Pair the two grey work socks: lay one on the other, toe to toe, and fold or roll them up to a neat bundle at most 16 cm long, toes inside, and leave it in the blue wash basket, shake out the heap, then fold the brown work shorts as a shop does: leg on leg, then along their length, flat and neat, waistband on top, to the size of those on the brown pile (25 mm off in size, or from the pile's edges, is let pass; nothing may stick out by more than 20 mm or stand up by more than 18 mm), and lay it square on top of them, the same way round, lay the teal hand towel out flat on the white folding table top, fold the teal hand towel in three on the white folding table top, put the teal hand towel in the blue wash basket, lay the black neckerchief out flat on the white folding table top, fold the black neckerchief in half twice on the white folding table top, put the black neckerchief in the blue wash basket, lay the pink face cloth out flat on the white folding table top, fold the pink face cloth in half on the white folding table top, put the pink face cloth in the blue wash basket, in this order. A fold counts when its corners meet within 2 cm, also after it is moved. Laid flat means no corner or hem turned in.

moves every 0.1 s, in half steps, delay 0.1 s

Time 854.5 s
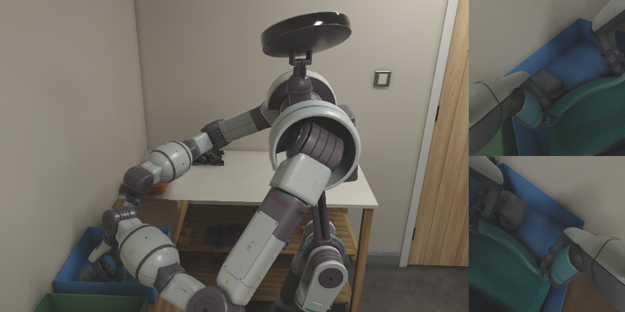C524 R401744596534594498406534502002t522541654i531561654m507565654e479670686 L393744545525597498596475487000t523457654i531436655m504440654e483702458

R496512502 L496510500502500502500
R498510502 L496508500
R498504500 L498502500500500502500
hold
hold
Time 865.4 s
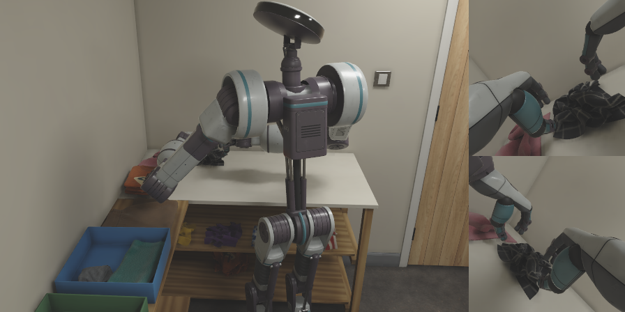C524 R482734792477587544459450576042t521526654i530589654m506589654e619690727 L440734796496587550506550414042t521473653i530411655m506411654e423702632

hold
hold
R498500500 L498500498
hold
hold
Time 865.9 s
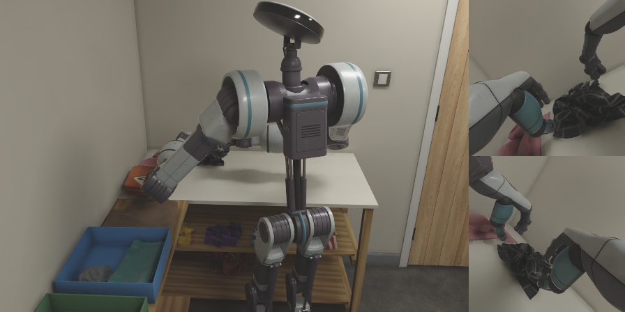C524 R482734792477587544459450576042t521526654i530589654m506589654e619690727 L439734795496587550506550414042t521473653i530411655m506411654e422702632

hold
R500504502 L498504502
R500508502 L498510502
R498514502 L496516502
R496518502500500502500 L494518501
R494520503 L492522501
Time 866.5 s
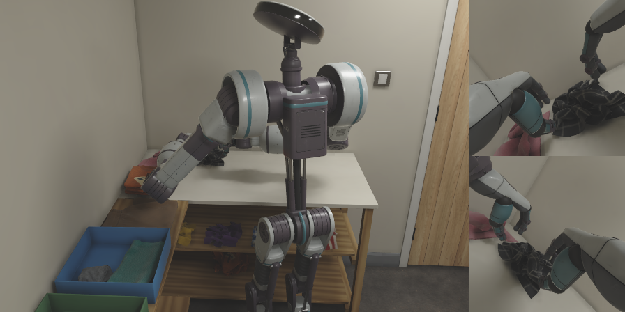C524 R482736792477587544459450576042t521526654i530589654m506589654e618691727 L439736795496587550506550413042t521473653i530411655m506411654e423703632

R493522505 L492524503
R495524508e488504499 L494526503
R495524508 L493522505
R497522510 L495524508
R497522508 L499520512
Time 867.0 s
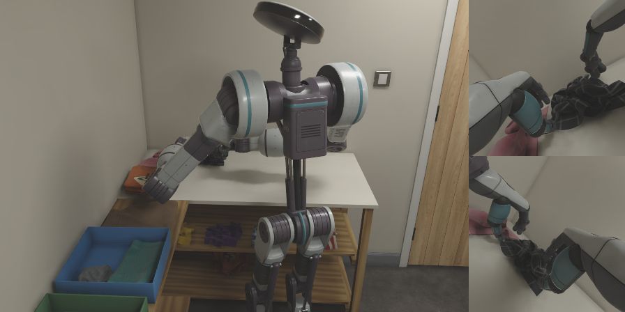C524 R480742794476587544459450576042t521526654i530589654m506589654e616692726 L437742796496587550506550413042t521473653i530411655m506411654e424704633

R497520510 L501518514
R497518510 L499514516
R497512508 L497512514
R499508506 L499508510
R500504502
